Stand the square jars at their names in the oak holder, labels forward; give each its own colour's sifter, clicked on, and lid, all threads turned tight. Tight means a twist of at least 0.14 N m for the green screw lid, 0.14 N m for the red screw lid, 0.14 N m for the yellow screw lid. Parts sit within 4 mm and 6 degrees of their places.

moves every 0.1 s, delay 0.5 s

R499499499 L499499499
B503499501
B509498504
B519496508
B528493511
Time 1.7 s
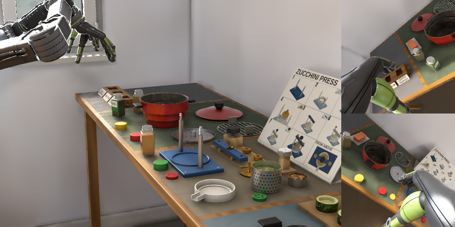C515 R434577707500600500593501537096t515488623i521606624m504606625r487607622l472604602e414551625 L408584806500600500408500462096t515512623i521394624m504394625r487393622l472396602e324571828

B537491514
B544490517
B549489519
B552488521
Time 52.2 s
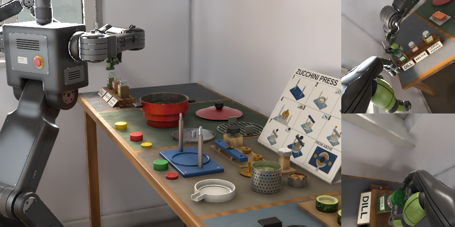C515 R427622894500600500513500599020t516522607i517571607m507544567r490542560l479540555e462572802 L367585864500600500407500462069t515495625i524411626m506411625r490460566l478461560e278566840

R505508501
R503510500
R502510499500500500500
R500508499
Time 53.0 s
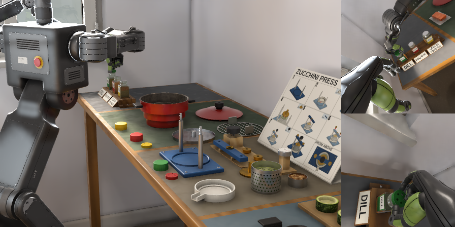C515 R428626894500600500513500599020t516522607i517571607m507544567r490542560l479540555e462574802 L368585864500600500407500462069t515495625i524411626m506411625r490460566l478461560e278566840

hold
R501499498t500501500i500498500
Rt499500500i500499500
Rt500498500i500502500
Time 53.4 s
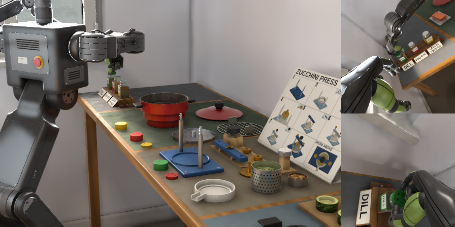C515 R428629894500600500513500599020t516523606i517571607m507544567r490542560l479540555e461575802 L367585864500600500407500462069t515495625i524411626m506411625r490460566l478461560e278566840

Rt499496500i499504500
R500498498t498494501i499506500m500500502r500500501l500500501
R500496499t499495501i499505500m500500504r500500502l500499502
R500490500t500497500m500500505l500499503
R501486503t501499500i500501500m500500505r500500502
R502489512r500500502
R503496519r500500502l500500502
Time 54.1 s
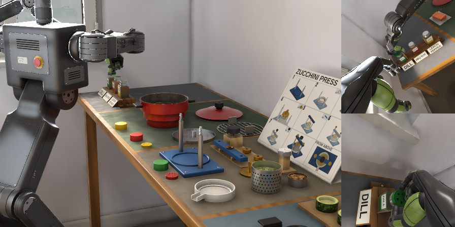C515 R428629894500600500513500599023t516521606i517573607m507544567r490542560l479540555e461575802 L367585864500600500407500462069t515495625i524411626m506411625r490460566l478461560e278566840

R502500514r500500502
R501500504
R501501499r500499501
R501503497r500499501
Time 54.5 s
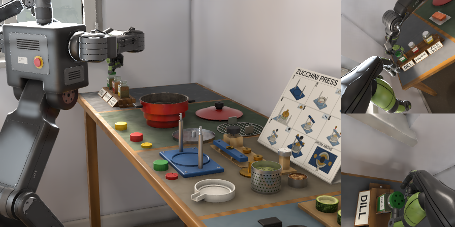C515 R428626895500600500513500599030t516516607i516578607m507543572r490542562l478539557e461574803 L368585864500600500407500462069t515495625i524411626m506411625r490460566l478461560e278566840

hold
hold
hold
R500503498
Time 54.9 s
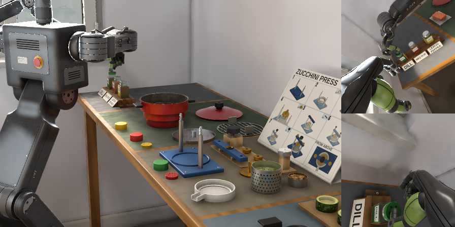C515 R429625901500600499513500599030t516516607i516578607m507543574r490541565l478539559e454574805 L367585864500600500407500462069t515495625i524411626m506411625r490460566l478461560e278566840

R501506498
R501510497
R501514497
R501514498
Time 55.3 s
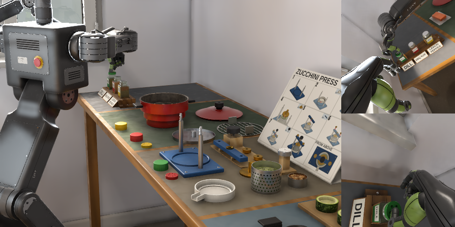C515 R429626901500600500513500599029t516517607i516578607m507543574r490540566l478539559e454574805 L367585864500600500407500462069t515495625i524411626m506411625r490460566l478461560e278566840

R501512499t501497501
R502504500t502496501
R502497500t502495501
hold
R500502498
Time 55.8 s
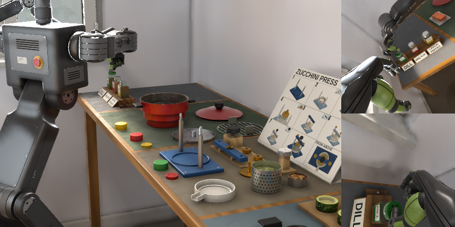C515 R429626901500600500513500599028t515518606i516578607m507543574r490540566l478539559e454575805 L367585864500600500407500462069t515495625i524411626m506411625r490460566l478461560e278566840

hold
Rt500499500
hold
hold
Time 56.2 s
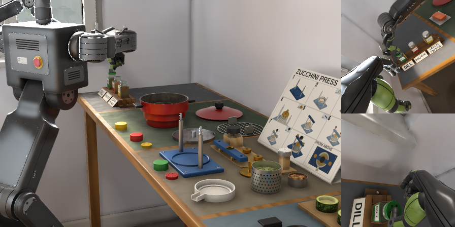C515 R429626901500600499513501599029t516516607i516578607m507543574r490540566l478539559e453574805 L367585864500600500407500462069t515495625i524411626m506411625r490460566l478461560e278566840

R500504498
R500506497
R500510497t500499500
R500513497
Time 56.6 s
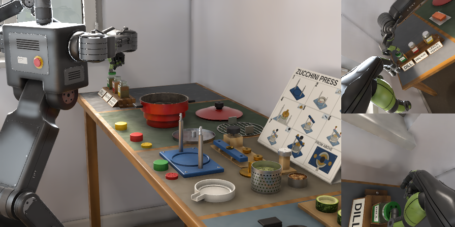C515 R429626901500600500513500599030t516515607i516578607m507543574r490540566l478539559e454574805 L367585864500600500407500462069t515495625i524411626m506411625r490460566l478461560e278566840

R501513496
R501513496
R501513498t502496501
R500513500
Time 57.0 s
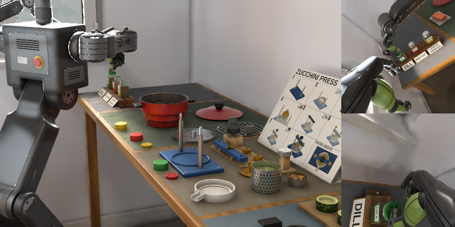C515 R429626901500600500513500599030t516516607i516578607m507543574r490540566l478539559e454574805 L367585864500600500407500462069t515495625i524411626m506411625r490460566l478461560e278566840

R501512500t502495502
R502513499t503495502
R503513499t503495502
R503513498t503495501
